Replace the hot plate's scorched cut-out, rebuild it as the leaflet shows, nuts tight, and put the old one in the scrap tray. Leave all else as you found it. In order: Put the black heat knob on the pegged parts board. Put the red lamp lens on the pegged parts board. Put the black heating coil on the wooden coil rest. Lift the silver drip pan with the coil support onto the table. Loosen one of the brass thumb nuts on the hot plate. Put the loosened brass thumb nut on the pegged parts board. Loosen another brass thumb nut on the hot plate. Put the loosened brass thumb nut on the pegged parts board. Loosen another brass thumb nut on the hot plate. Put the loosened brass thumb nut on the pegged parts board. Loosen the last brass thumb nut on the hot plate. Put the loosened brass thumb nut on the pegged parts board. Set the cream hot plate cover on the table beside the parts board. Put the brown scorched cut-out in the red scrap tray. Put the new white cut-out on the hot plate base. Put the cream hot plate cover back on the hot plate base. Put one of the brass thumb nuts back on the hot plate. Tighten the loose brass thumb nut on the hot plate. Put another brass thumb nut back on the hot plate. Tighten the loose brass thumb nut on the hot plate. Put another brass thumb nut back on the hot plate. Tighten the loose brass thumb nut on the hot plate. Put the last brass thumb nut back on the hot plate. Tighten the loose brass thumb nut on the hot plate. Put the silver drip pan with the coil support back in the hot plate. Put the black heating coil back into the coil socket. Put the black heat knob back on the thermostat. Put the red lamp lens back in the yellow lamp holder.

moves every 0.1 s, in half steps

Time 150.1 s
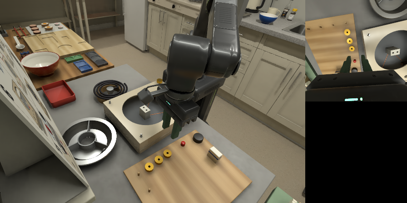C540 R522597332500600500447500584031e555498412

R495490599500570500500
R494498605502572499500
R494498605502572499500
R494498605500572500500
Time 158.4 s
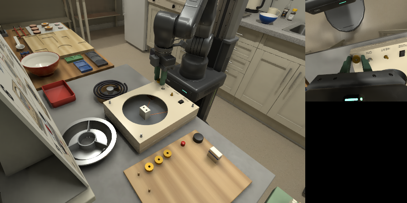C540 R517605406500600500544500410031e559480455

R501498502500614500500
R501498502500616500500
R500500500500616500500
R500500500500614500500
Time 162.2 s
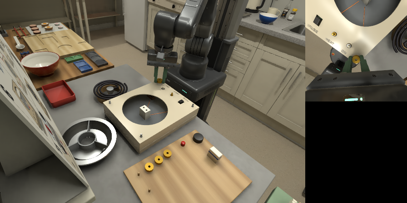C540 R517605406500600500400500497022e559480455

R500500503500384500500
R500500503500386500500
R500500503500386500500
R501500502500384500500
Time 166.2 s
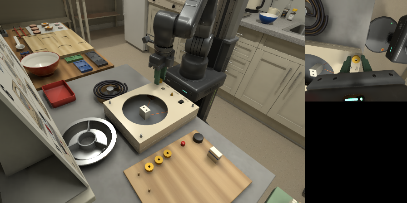C540 R517605406501600500560500580031e559480456

hold
hold
hold
hold
hold
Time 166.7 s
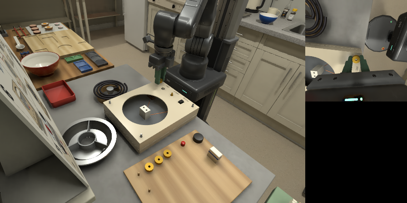C540 R517605406500600500562500579022e559480455

R500498503498454501500
R500498503498406501500
R500498503500386500500
R501498502500384500500
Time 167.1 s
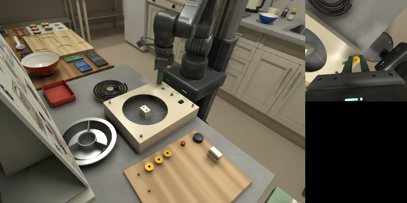C540 R517605406500600500501500600022e559480456

R501500502498384501500
R501500502498384501500
R500500503500386500500
R500500503500386500500
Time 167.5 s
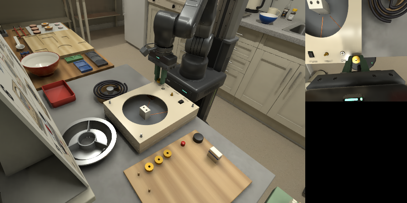C540 R517605406500600500425500566022e559480456

R500500503500384500500
R500500503500384500500
R500500503500386500500
R500500503498386501500
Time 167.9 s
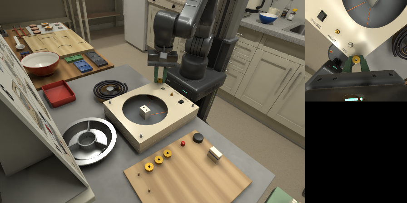C540 R517605406500600500401500486022e559480455

R500500503498386501500
R500500503500384500500
R500500503501384502500
R500500503501386502500
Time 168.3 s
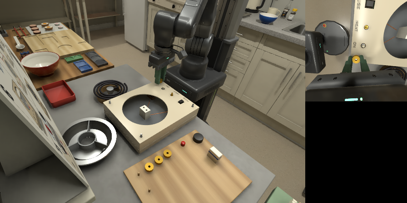C540 R517605406500600500446500416022e559480456

R500500503500386500500
R500500503500384500500
R500500503498384501500
R500500503498386501500
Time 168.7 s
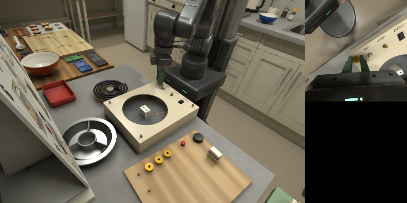C540 R517605406500600500517500402022e559480456

R500500503500386500500
R500500503500392500515
R500500503500432500509
R500500503500476500500
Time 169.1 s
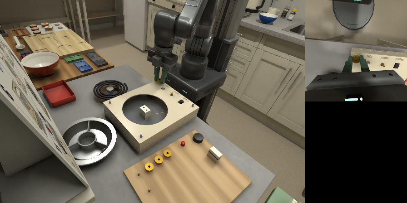C540 R517605406500600500578500437022e559480456

hold
R500500500500508500500
R500500500500548500500
R500500500500590500500
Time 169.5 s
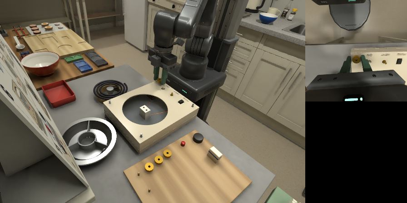C540 R517605406500600500569500427031e559480455

R500498500500612500500
R500498500500614500500
R501500502500614500500
R501500502500616500500
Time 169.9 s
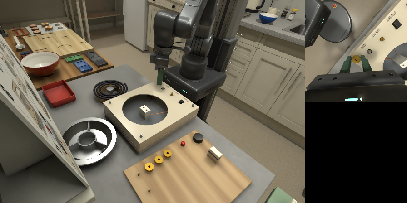C540 R517605406500600500481500402031e559480456

R500500500500616500500
R500498500500614500500
R500498500500614500500
R501500502500614500500
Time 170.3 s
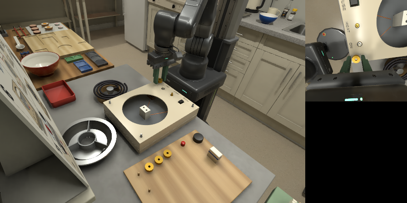C540 R517605406500600500414500450031e560480456

R501500502500616500500
R500500500500616500500
R500498500500614500500
R500500500499614498500
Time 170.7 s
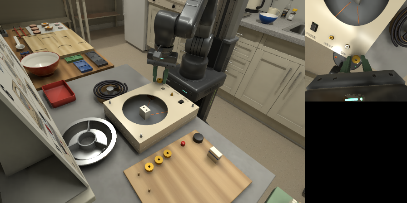C540 R517605406500600500405500532031e560480456

R501500502499614498500
R500500503500616500500
R500498500500616500500
R500498500500614500500
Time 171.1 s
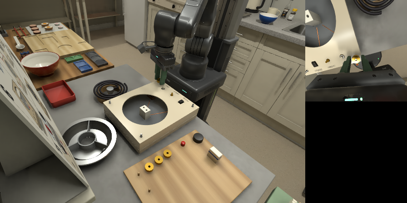C540 R517605406500600500463500593031e560480456

R500500500500614500500
R501500502499614498500
R501500502499616498500
R500498503500608500469
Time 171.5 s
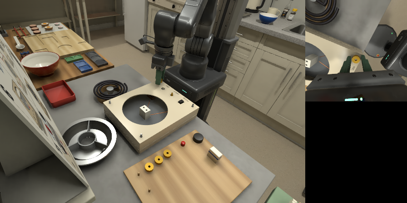C540 R517605406500600500545500589031e560480456

R500500500500566500500
R500500500500524500500
hold
hold
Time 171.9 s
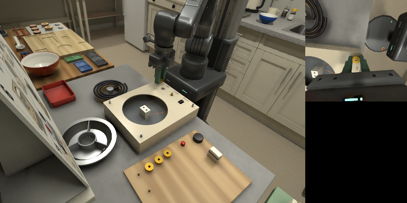C540 R517605406500600500562500578022e559480456

hold
R501498502500492500500
R501498502500450500500
R501498502500406500500
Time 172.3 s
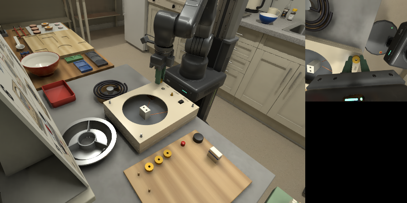C540 R517605406500600500549500587022e560480456

R501498502500384500500
R501498502500380500500
R501500502500380500500
R501500502500382500500
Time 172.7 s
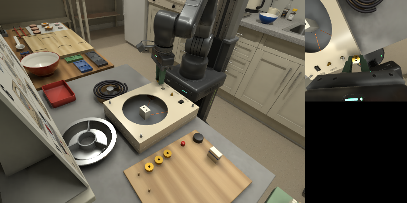C540 R517605406500600500455500589022e559480456

R501500502500382500500
R501500502500380500500
R501500502500380500500
R500500503500380500500
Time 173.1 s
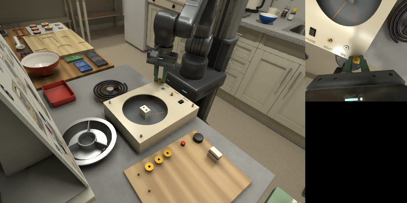C540 R517605406500600500402500521022e559480456

R500500503500380500500
R500500503500380500500
R500500503500380500500
R500500503500380500500
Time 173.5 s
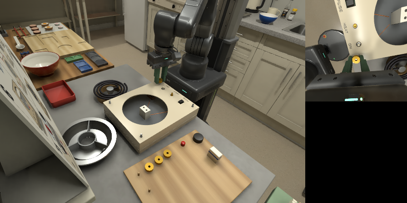C540 R517605406500600500422500437022e559480456

R500500503500380500500
R500500503500380500500
R500500503498380501500
R498500501498380501500
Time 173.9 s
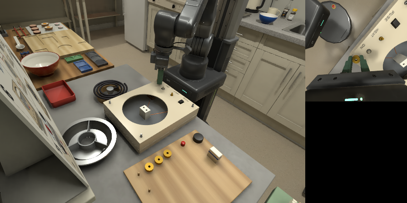C540 R517605406500600500500500400022e560480456

R498500501500380500500
R498500501500390500500
R498496501500430500500
R498492501500474500500
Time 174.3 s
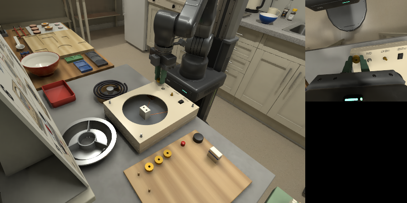C540 R517605406500600500559500419022e560480456

hold
R500496500
hold
hold
R502476489500516500500
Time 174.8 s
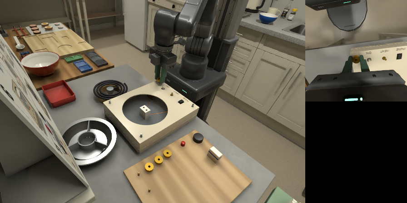C540 R517604406500600500561500420022e560480456

R505458472500536500500
R510466441498566501500
R513488422500594500500
R515498411499606498500
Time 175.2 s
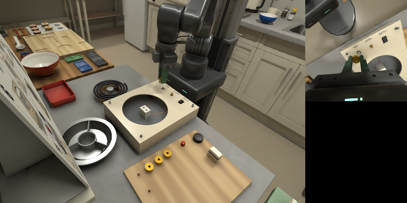C540 R519598395500600500518500402022e560481454

R515500411499610498500
R516500412500610500500
R516498412500608500500
R514498412498608501500
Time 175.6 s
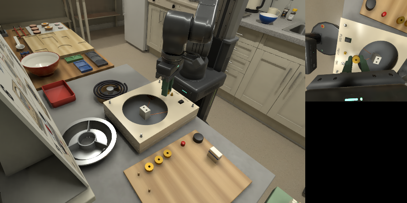C540 R522598376500600501441500419022e558484441

R514500412497610500500
R516500412499610498500
R515498414499608498500
R515498414500608500500
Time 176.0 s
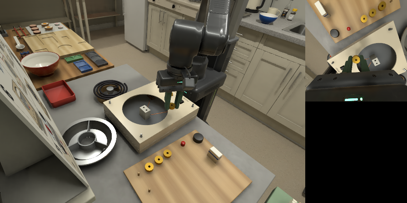C540 R525598356500600500401500487022e558489427

R515500414500610500500
R515506414498608501500
R514516419497602500500
R512542440497576500500
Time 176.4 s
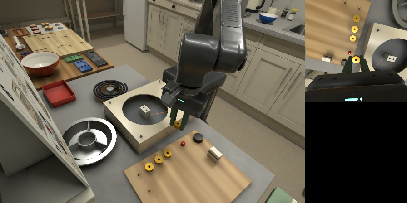C540 R529599337500600500421500561022e558497414

R507566465499546498500
R502580489500520500500
R500578500498506501500
R500550503
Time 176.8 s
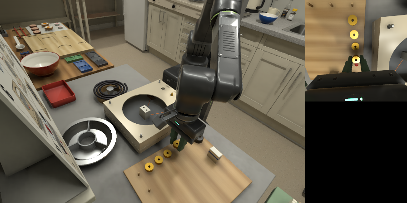C540 R529616333500600500436500577022e557504404

R500518503497500500514
R500502503500500500509
R500500503500500500500
hold
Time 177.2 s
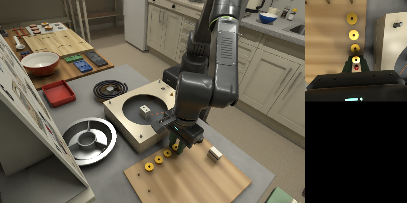C540 R529618332500600500436500577024e557505403

hold
hold
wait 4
R501496504
hold
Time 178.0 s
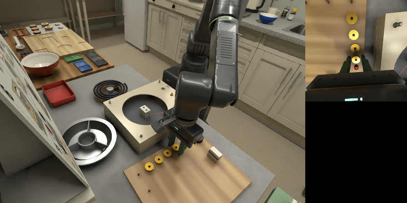C540 R529618333500600500436500577031e557505403

hold
hold
R500462503
R500426503
R495408511
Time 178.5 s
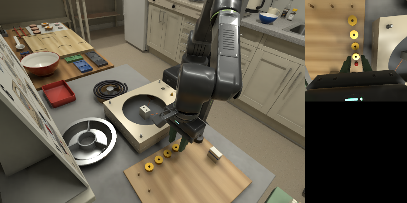C540 R529610333500600500436500577031e557502406

R488418521500500500511
R468442545
R453472565
R454506562
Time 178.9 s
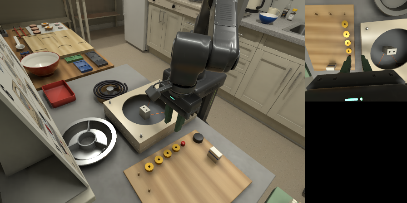C540 R523598341500600499436500577037e556495416

R468530545
R485526523
hold
hold
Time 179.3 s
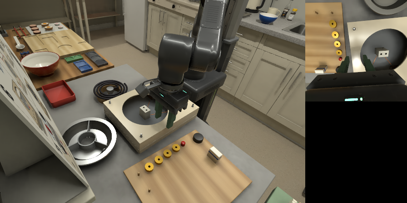C540 R519603347500600500436500577042e554495418

hold
hold
R500500503
hold
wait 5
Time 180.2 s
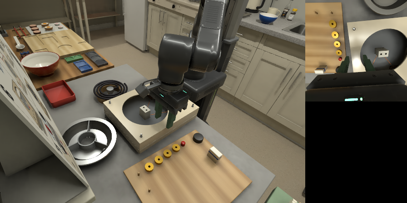C540 R519603347500600500436500577042e554495418

R501516502
R501534502
R501542502
R501538502
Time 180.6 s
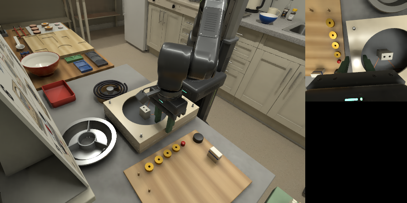C540 R519609347500600500436500577042e553497415

R502526503
R501512504
hold
hold
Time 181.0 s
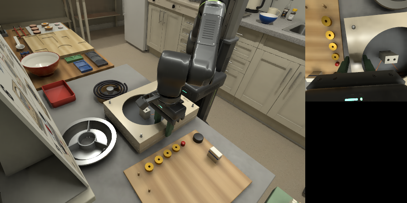C540 R519613347500600500436500577042e553498413

R501498502500502500460
R501498502500502500460
R500498503500500500460
hold
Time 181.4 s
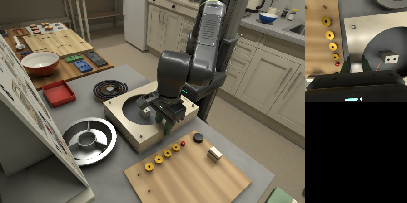C540 R519613347500600500436500577030e553498413

R500498503500500500490
R500498503500500500490
R500498503500500500490
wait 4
R500460503
R501424502500498500500
R506406498501492502500
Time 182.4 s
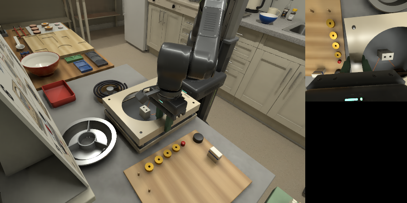C540 R519605347501600499436501577030e553495417

R515416490503484500500
R530446474503466500500
R547478459501448502500
R557494452501440502500
